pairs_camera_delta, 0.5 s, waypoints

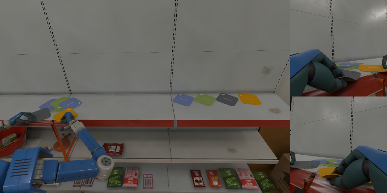R -601 171 1258, -78 31 55, -9 -92 38, 4, tips 14 36 125, 20 49 125, 4 62 126. L -824 172 1267, 83 30 48, -11 92 -38, 3, tips 15 -38 125, 21 -50 126, 4 -61 126. Base. Camera 1889, -3 -83 -56

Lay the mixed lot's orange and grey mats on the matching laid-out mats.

R: position x=+0 y=-2 z=-1 rotation rx=-0.3 ry=+0.1 rz=-0.1 grip=-4 thumb thumb_x=+1 thumb_y=+15 thumb_z=-5 index index_x=-1 index_y=-10 index_z=-4 middle middle_x=+0 middle_y=-5 middle_z=-2 | L: position x=+0 y=-3 z=-2 rotation rx=-0.2 ry=-0.1 rz=+0.0 grip=-3 thumb thumb_x=+1 thumb_y=-14 thumb_z=-5 index index_x=-1 index_y=+11 index_z=-4 middle middle_x=+0 middle_y=+5 middle_z=-2 | base forward=+0 left=+0 turn_left=+0.0
